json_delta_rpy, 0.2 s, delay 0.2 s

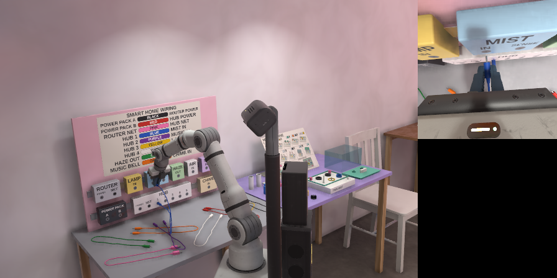R 611 -386 954, 39 -32 -86, -64 -77 0, 11. Base. Camera -231 1455 1691, 27 -93 -25, -96 -26 -6

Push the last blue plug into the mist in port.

{"arm": {"position": {"x": 3.9, "y": -3.1, "z": 0.4}, "grip": 0.00}}
